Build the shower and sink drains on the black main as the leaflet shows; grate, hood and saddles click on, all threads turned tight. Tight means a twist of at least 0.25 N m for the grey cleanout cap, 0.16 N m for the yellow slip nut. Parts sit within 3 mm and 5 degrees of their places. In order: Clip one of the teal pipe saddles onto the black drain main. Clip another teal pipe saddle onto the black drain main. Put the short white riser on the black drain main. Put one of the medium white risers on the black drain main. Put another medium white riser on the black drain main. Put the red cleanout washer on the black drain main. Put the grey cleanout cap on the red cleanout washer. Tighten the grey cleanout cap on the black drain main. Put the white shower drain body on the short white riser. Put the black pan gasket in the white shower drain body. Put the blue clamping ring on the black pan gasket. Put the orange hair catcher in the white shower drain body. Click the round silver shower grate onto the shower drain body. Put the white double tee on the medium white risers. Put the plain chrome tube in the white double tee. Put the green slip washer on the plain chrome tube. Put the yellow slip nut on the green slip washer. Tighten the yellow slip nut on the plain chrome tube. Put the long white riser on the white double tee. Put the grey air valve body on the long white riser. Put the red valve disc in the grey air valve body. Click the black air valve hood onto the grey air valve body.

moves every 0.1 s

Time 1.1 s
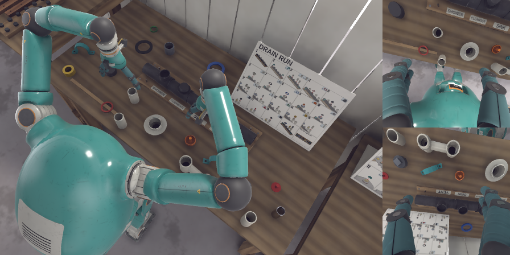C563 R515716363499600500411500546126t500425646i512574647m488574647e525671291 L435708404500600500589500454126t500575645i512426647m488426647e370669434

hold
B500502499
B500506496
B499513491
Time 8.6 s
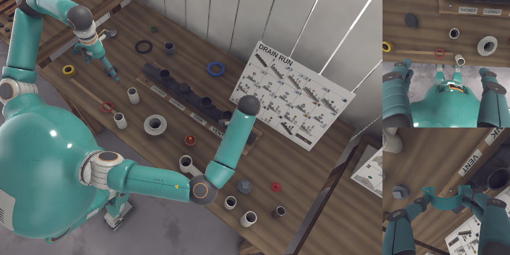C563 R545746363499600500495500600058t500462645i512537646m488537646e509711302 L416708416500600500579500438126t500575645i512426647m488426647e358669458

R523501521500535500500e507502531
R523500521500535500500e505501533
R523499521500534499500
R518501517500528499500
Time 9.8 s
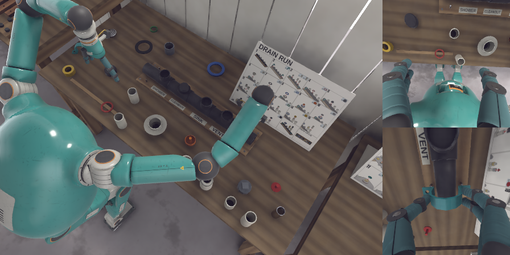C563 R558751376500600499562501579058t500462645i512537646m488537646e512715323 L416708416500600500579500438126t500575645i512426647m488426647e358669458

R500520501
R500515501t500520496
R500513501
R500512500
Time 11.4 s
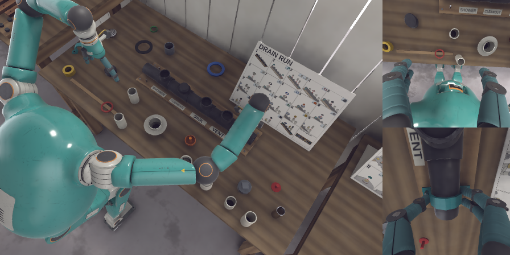C563 R558763377499600499561501579057t500462645i512536646m488536646e512720321 L416708416500600500579500438126t500575645i512426647m488426647e358669458

hold
R501497499
hold
Rt500515498i500489499m500489499
R502498499t500505500i500496500m500496500
Rt500499500i500501500m500501500
R501499499t500498500i500502500m500502500
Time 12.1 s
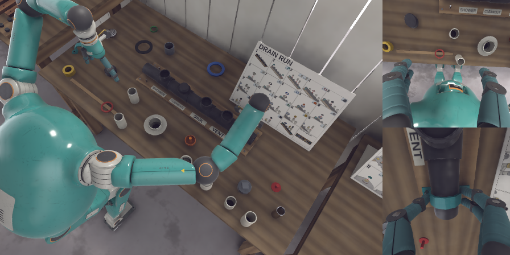C563 R558763377500600499561501579061t500460646i512537647m488537646e512720321 L416708416500600500579500438126t500575645i512426647m488426647e358669458

Rt500497500i500503500m500503500
R501494500t500496500i500504500m500504500
R500487500t500496500i500506500m500506500
R499478500
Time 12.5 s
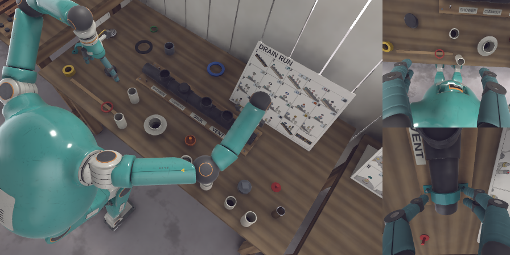C563 R558760377500600499561501579068t500456646i512541647m488541646e512719321 L416708416500600500579500438126t500575645i512426647m488426647e358669458

R500473500e500487506
R500476500e500485505
R500483499e500491504
R500491500
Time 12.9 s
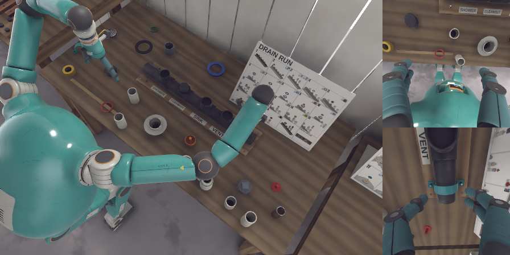C563 R558750376500600499561501579072t500455646i512544647m488544646e512714323 L416708416500600500579500438126t500575645i512426647m488426647e358669458

hold
R500500500
hold
R500500498 L499501501t500496500i500504500m500504500
R497499489500497500500 L494504509500498500500t500488500i500512500m500512500
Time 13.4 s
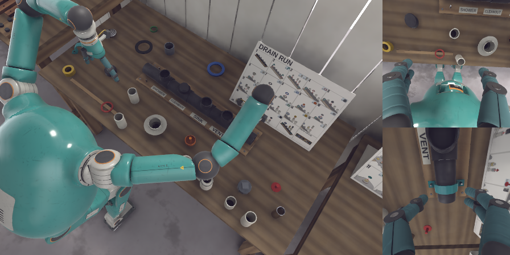C563 R558749376500600499561501579072t500455646i512544646m488544646e511714323 L416708416500600500579500438126t500572646i512429647m488429647e358669458

R494498477500493500500 L487508518500496500500t500488500i500512500m500512500
R490497463500488500500 L479513530500494500500t500490500i500511500m500511500
R486496451500484500500 L473517539500492500500t500493500i500511500m500511500
R484495446500482500500 L470519543500491500500t500495500i500511500m500511500
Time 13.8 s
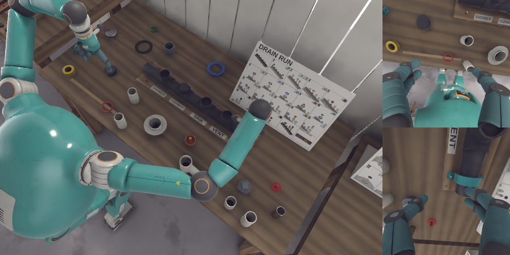C563 R553748358500600499544501590072t500455646i512544646m488544646e509711305 L406714430500600500585500447097t500559646i512445647m488445647e346675464

R484495445500482500500 L469519545500491500500t500495500i500509500m500509500e452519510
R484495445500482500500 L469519545500491500500t500494500i500504500m500504500e452517505
R484496445500482500500e459444459 L469519545501491500500t500492500i500503500m500503500e455518502
R485495444500483500500 L469520545501491500500t500492501i500509500m500509500e458518499
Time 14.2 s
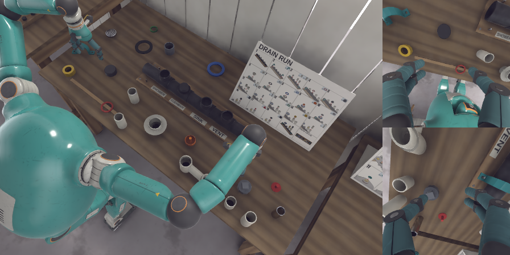C563 R546747334501600499519500598072t500455646i512544646m488544646e495691283 L392723450500600500591500459083t500551646i512451647m488451647e325684467

R485495443500483500500 L469520545500490500500t500501500i500501500m500501500e460517496
R486496444500482500500 L469520545500490500500t500500499i500502500m500502500e463516494
R486497447500483501500 L469520544501491501500t500499499i500497500m500497500e467515493
R489497456500486501500 L469520545501491501500e471511491
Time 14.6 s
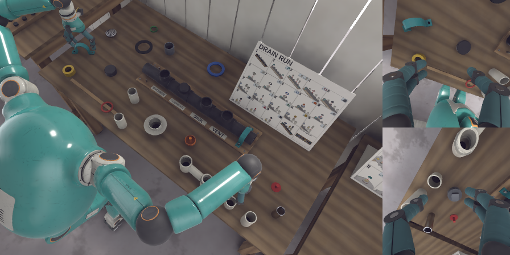C563 R540745310500600500494500600072t500455646i512544646m488544646e478677272 L379732469500600500596500472079t500550646i512454647m488454647e308691465

R492498470499490500500 L469520545500491500500
R496499485499495500500 L470520545500491500500
L470521544501491500500
L472526541501491500500
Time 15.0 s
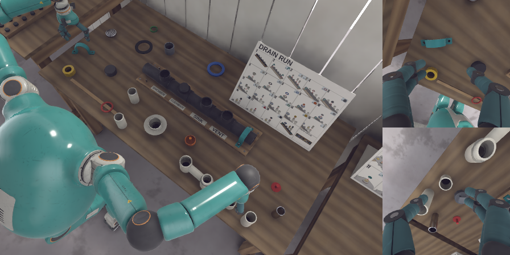C563 R539745305500600500487500599072t500455646i512544646m488544646e473676269 L366741489500600500599500486079t500549646i512453647m488453647e299695461

L475530536501491500500
R500500500 L484529524501493500500
L492525512501495500500
L498514504
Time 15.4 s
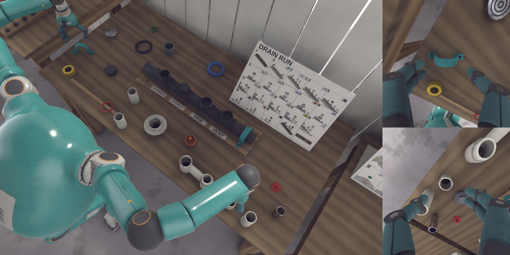C563 R539745305500600500487500599072t500455646i512544646m488544646e473676269 L359753498500600500600500495079t500549646i512452647m488452647e295698460

L500504500500499500500
L500500499
hold
L500501500t500499500
L500508499t500495500i500502500m500502500
L500517498t500498500
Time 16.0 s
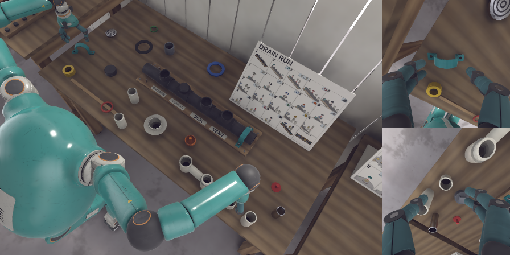C563 R539745305500600500487500599072t500455646i512544646m488544646e473676269 L359754497500600500600500495078t500548646i512453647m488453647e295698460

L500522499t500496500i500503500m500503500
L501523500t500502500i500500499m500500499
L501522500t500501500
L500518500i500499500m500499500
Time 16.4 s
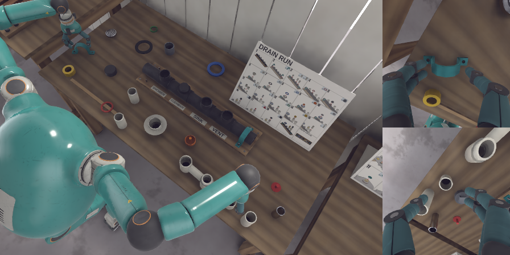C563 R539745305500600500487500599072t500455646i512544646m488544646e473676269 L360764497500600500600500495075t500547646i512454646m488454646e295699460

L500511500
hold
hold
hold
Lt500492500i500508500m500508500
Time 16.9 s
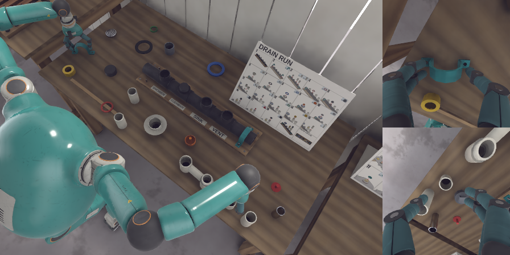C563 R539745305500600500487500599072t500455646i512544646m488544646e473676269 L360767497500600500600500495076t500547646i512454647m488454647e295700460

Lt500489500i500512500m500512500
Lt500489500i500512500m500512500
Lt500499500i500501500m500501500
Lt500495499i500502499m500502499
Lt500489498i500506499m500506499
Lt500486498i500510499m500509499
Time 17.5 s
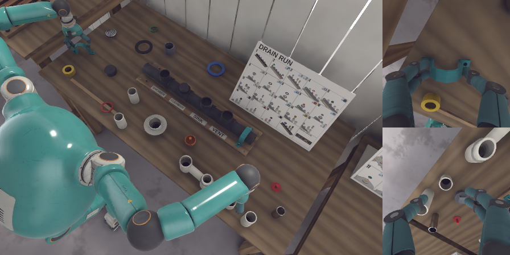C563 R539745305500600500487500599072t500455646i512544646m488544646e473676269 L360767497500600500600500495060t500539645i512461646m488461646e295700460

Lt500488498m500509499
Lt500486498i500512499m500512499
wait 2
L500488499500499500500
L501475499500497500500
L508462496500493500500
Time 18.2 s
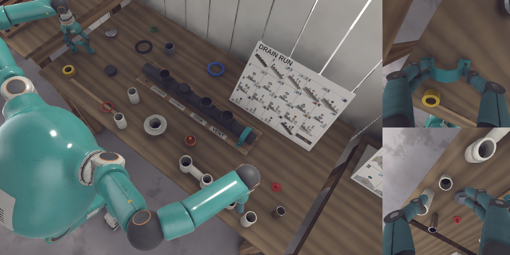C563 R539745305500600500487500599072t500455646i512544646m488544646e473676269 L360763497500600500600500497059t500538645i512462647m488462647e295699460

L519456492500488500500
L535466486500486500500e524491512
L548480481500486500500
L554491479500485501500
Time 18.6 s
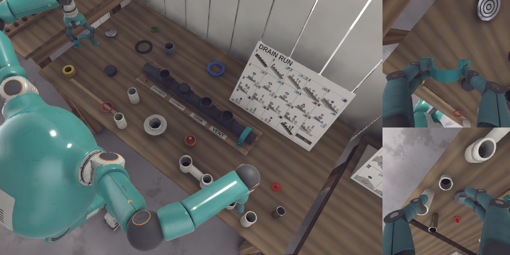C563 R539745305500600500488500599072t500455646i512544646m488544646e473675269 L374747491501600501599499516059t500538645i512462647m488462647e304696464

L555498478499485501500
L556499478500485500500e545496514
L555500477500485499500e547493510
L556500477500485499500
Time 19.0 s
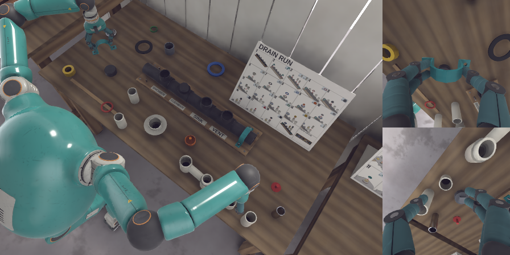C563 R538745305500600500487500599072t500455646i512544646m488544646e473676269 L398746482500600500592500538059t500538645i512462647m488462647e324694471

L555500478500486500500
L555499478500486500500
L555499478500485499500
L555500477500485499500
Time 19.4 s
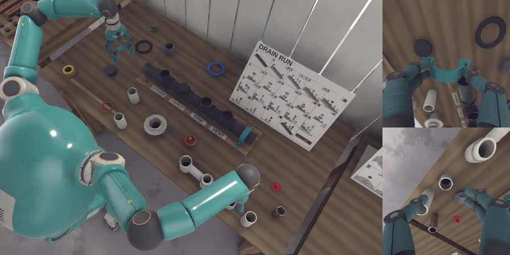C563 R539745305500600500487500599072t500455646i512544646m488544646e473676269 L422746472500600500582500557059t500538645i512462647m488462647e347693471

L555500477500485500500e554496488
L555499478500486500500e554495483
L552499479500486499500
L541500483500489499500
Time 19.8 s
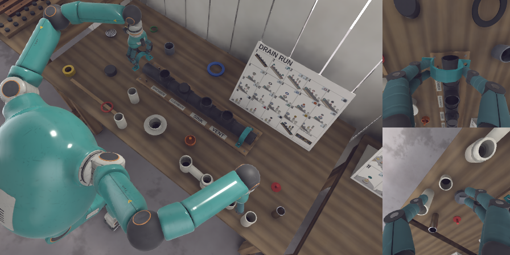C563 R539745305500600500487500599072t500455646i512544646m488544646e473676269 L443746463499600500569500572059t500538645i512462647m488462647e371692464

L528500488500492499500
L515500494
hold
hold
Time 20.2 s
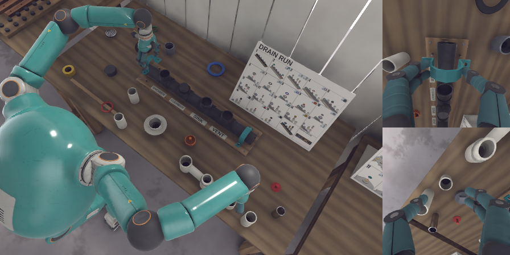C563 R539745305500600500487500599072t500455646i512544646m488544646e473676269 L453746459500600500562500579059t500538645i512462647m488462647e379692461

hold
L500511501t500481496i500515497m500515497
L500522501t500480496
L499525501i500516497m500516497
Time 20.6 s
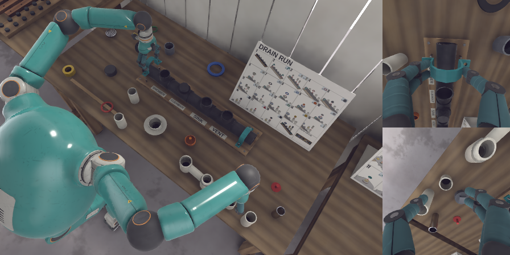C563 R539745305500600500488500599072t500455646i512544646m488544646e473676269 L453749459500600500562500578058t500538645i512463647m488463647e378695462

L499521501
L500516501501499501500
L500514500
L500512500500500500500
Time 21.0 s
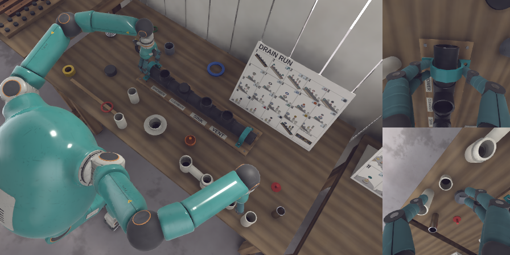C563 R539745305500600500487500599072t500455646i512544646m488544646e473676269 L453758459500600501561500579058t500538645i512463646m488463646e379698462

L500512500
L500513500
L500515500
L500515501
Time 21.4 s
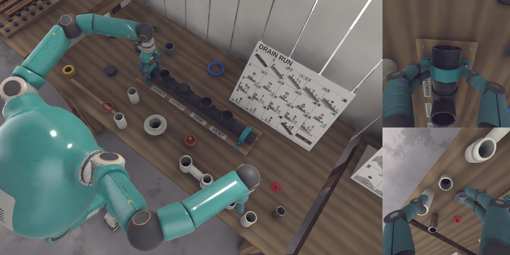C563 R539745305500600500487500599072t500455646i512544646m488544646e473676269 L453764459500600500562500579058t500538645i512463646m488463646e379701463

L500517501
L500518501
L499516502
L499511502
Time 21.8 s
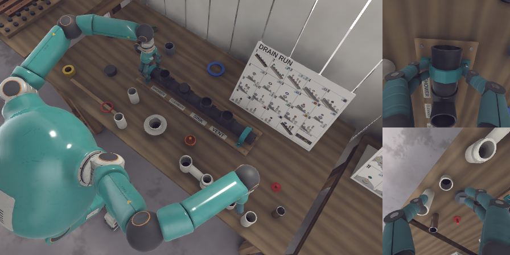C563 R538745304500600500487500599072t500455646i512544646m488544646e473676269 L453764459501600501562499579058t500537645i512462646m488462646e379701463

L499506501
L499500501
L500496501
L500496501
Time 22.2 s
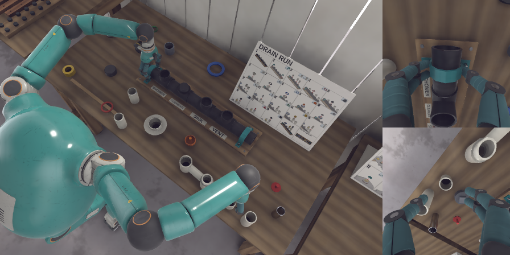C563 R539745305500600500487500599072t500455646i512544646m488544646e473676269 L453764459500600500562500579058t500537645i512462646m488462646e379701463

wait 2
Lt500490498i500508499m500508499
L500498501t500500499i500500499m500501500
Lt500502500i500499500m500499500
Lt500503500i500498500m500498500
L500494500t500504500i500497500m500497500
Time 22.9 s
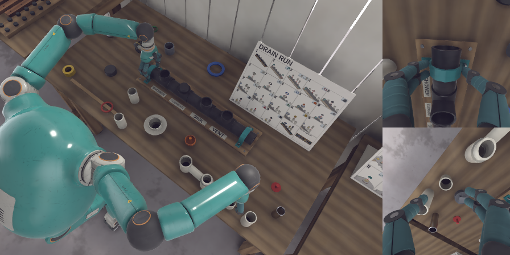C563 R539745305500600500487500599072t500455646i512544646m488544646e473676269 L453763459500600501562500579062t500539645i512460646m488459647e379701463

L500487500t500506500i500495500m500495500
L500478500i500497500m500497500
L499473499
L499476499
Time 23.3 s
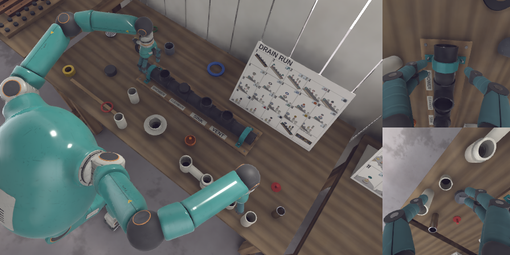C563 R539745305500600500487500599072t500455646i512544646m488544646e473676269 L453755459500600501562500579071t500544645i512456646m488456647e378697462

L500482500
L500491500
hold
hold
hold
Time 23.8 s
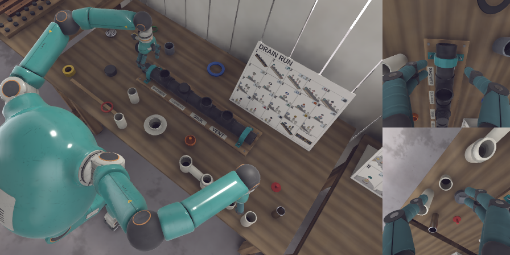C563 R539745305500600500487500599072t500455646i512544646m488544646e473676269 L453750459500600501562500579071t500544645i512456646m488456647e379695462

R500498500 L500497500
R500492500e500493498 L500491500e500494499
R500484499e500485497 L500483499e500489498
R500477499501500499500e499481497 L500477499e500486497
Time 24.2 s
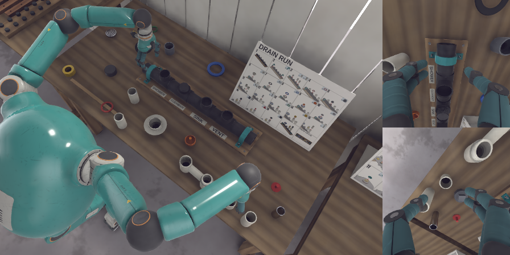C563 R539741304500600500488500599072t500455646i512544646m488544646e473673268 L453745459500600501562499579071t500544645i512456646m488456647e379692461

R500474500e499482498 L500474500e501485497
R500476500e500483498 L500476501e500485497
R500480500e501483498 L500480501e500485497
R500481500e502483499 L500481500e500484497
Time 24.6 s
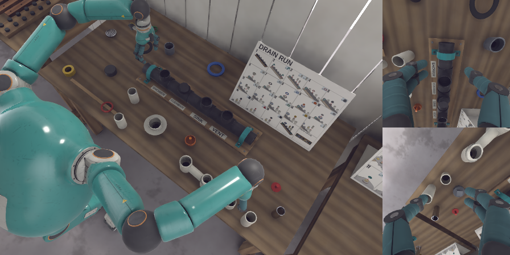C563 R539732304501600501487499599072t500455646i512544646m488544646e473665267 L453736459500600501562499579071t500544645i512456646m488456647e379685460

R500480500e502482499 L500481499e500484497
R500480500e502482499 L500480500e500484497
R500482500e502482499 L500482501e500485497
R500488500499500501500e503483499 L500489500e500488498
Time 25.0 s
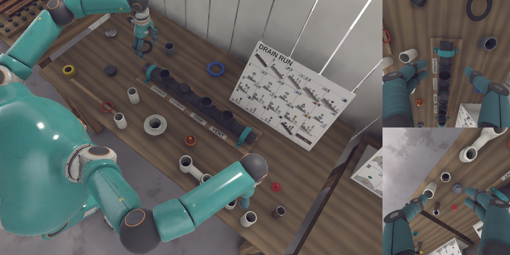C563 R539722304501600501487499599072t500455646i512544646m488544646e473657266 L453726459500600501562499579071t500544645i512456646m488456647e379678458

Re503488500
L501501500
hold
hold
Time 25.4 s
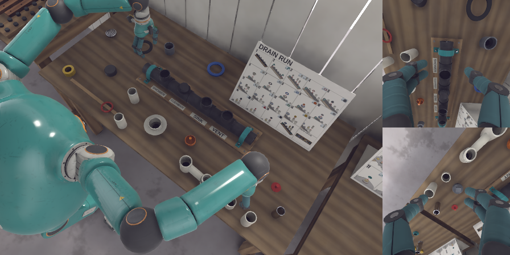C563 R539721305500600500487500599072t500455646i512544646m488544646e474654267 L453726459500600501562500579071t500544645i512456646m488456647e379677458

R500498500
R500500500t500503500i500497500m500496500 L498499501
R500509500t500505500i500495500m500495500 L489501502500502500500
R500520500t500505500i500495500m500495500 L477502503500503500500
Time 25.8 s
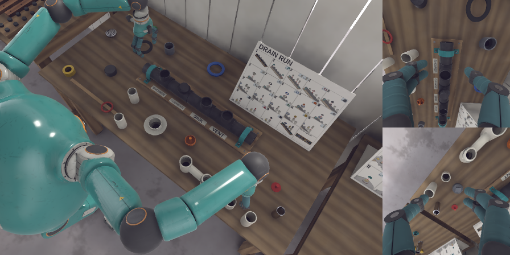C563 R539723304500600500487500599067t500457646i512542646m488541646e474654267 L451726460500600501562500578071t500544645i512456646m488456647e377677459

R500535500t500501500i500499500m500499500 L461503506500505500500
R500547500t500510498i500492499m500492499 L448505508500507500500
R500552500t500502500i500497500m500498500 L443505508499507500500
R501552500t500514498i500489499m500489499 L441505508499508500500
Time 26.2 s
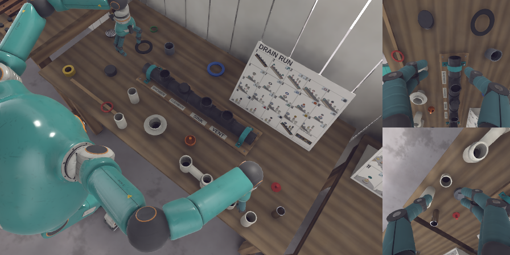C563 R538741304500600500487500599054t500464645i512536646m488536646e478657268 L431728462500600501569499572071t500544645i512456646m488456647e357678468

R501543500t500498501i500501501m500501501 L440506508500508500500
R500530500 L440506508500508501500
R499515500500500499500t500493501 L440506508499508501500
R500505500 L441505508499508501500
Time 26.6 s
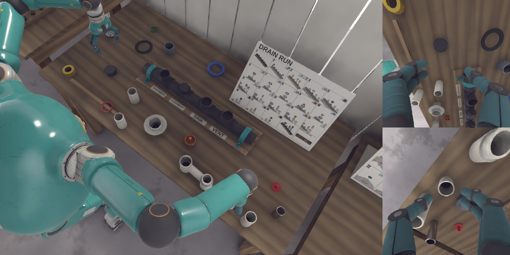C563 R538755304500600500487500599056t500463646i512536647m488536647e482660270 L405730466501600500577499563071t500545645i512456646m488456647e330679471

L441505508500508501500
L441506508500507500500
L441506508500507500500
L440506508500508500500
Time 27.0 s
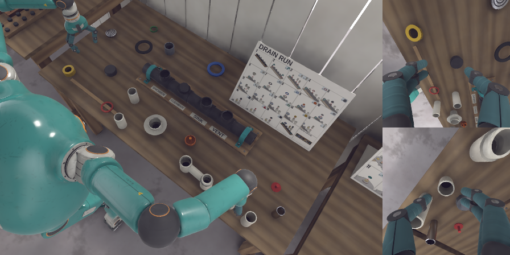C563 R539755304500600500487500599057t500462646i512536647m488536647e482660270 L379733469501600501584499554071t500545645i512456646m488456647e304677464

L440505508500508501500
L441505508499508501500
L441506509499508501500
L443506508500507500500e463488459
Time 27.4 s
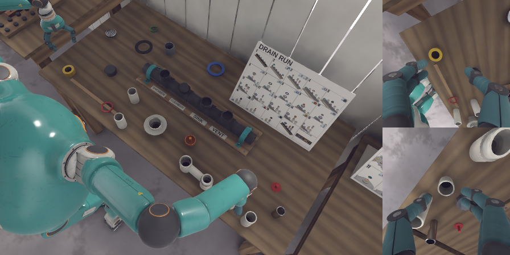C563 R539755304500600500487500599057t500462646i512536647m488536647e482660270 L353735473500600500590500543071t500545645i512456646m488456647e283672448

L453504506500506500500e472492466
L467502504500505500500
R500500500 L482502503
hold
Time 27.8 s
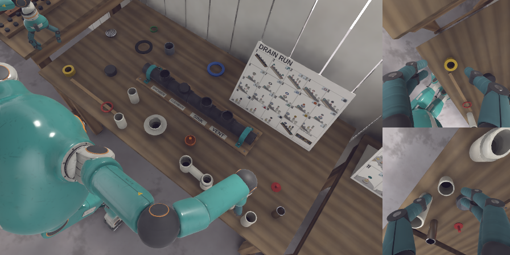C563 R538755304500600500487500599057t500462646i512536647m488536647e482660270 L338737475501600500593500537071t500545645i512456646m488456647e274669437

hold
L500500500
Rt500501500i500499500m500499500
R498506499t500505499i500496499m500496499
R497513499t500502500i500499500m500499500
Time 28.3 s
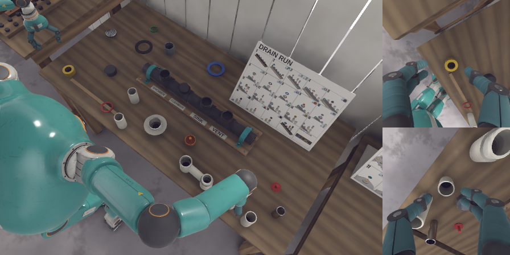C563 R538756304500600500487500599055t500463645i512535647m488535647e482660270 L338737475500600500593500537071t500545645i512456646m488456647e274669437

R497518499
R498520499i500501500m500501500
R499519499
R500516500
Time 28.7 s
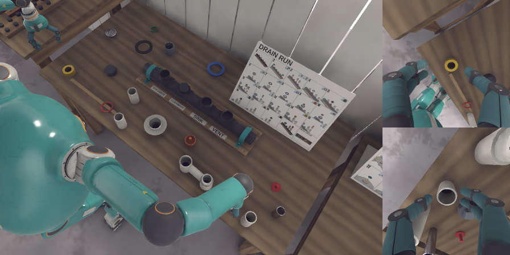C563 R537764304500600500487500599054t500464646i512535647m488535647e485663271 L338737475500600500593500537071t500545645i512456646m488456647e274669437

R500510500
hold
hold
hold
Rt500508500i500492500m500493500
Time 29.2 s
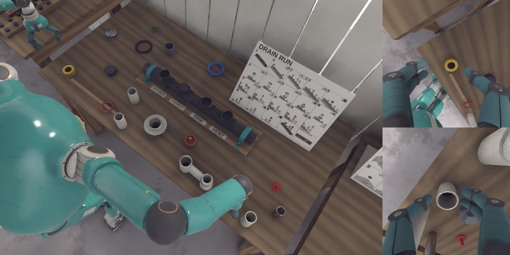C563 R537766304500600500487500599054t500464646i512535647m488535647e486663271 L338737475500600500593500537071t500545645i512456646m488456647e274669437

Rt500512500i500488500m500488500
Rt500512500i500488500m500488500
Rt500503499i500497499m500498499
Rt500516494i500489496m500489496
